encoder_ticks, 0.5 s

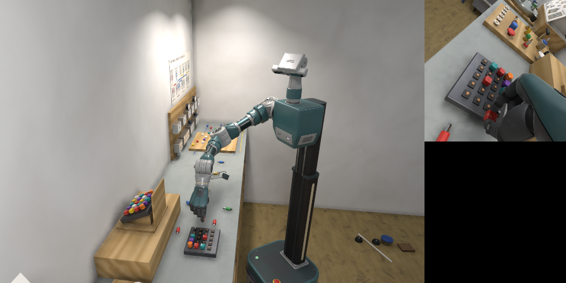R joints 66 5 -76 62 64 -52 -2, 630 163 70, 0 -1 -100, 57 82 -1, 4, tips 16 33 124, 16 60 126, 7 45 63, -10 42 56, -22 41 51. Torso joints 778. Base. Camera 1022 1120 866, -38 -84 -39, -91 42 0
2801,2108,1186,2748,2778,1457,2029,4,16,33,124,16,60,126,7,45,63,-10,42,56,-22,41,51,778,0,0,2048

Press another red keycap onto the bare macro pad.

2801,2114,1186,2759,2775,1455,2035,0,18,49,118,19,43,120,7,45,63,-11,43,56,-21,41,51,778,18,27,2048
